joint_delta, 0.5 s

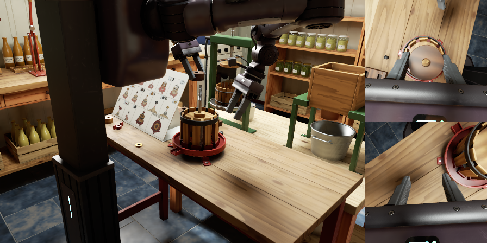R joints 107 65 -119 121 -76 25 -5, 312 -232 215, -37 23 -90, 53 85 0, 55. L joints 118 34 -113 131 -39 6 -74, 347 -40 305, 5 -52 -86, -100 -10 0, 56. Torso joints 822. Base. Camera -487 -757 564, 67 64 -38, 69 -73 1

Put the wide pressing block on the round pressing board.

R501500501501499500501500 L474450484471523469502490 B500500500
